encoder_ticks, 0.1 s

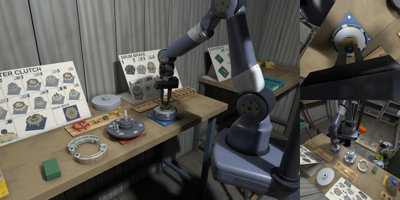R joints 18 29 96 0 54 38, 449 -124 94, 0 0 -100, 82 57 0, 23. Torso joints 499. Base. Camera 118 814 517, 37 -84 -39, -91 -41 1
2248,2380,3143,2046,2667,2475,23,499,0,0,2048

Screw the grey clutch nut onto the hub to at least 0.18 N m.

2248,2386,3142,2049,2669,2787,0,499,0,0,2048
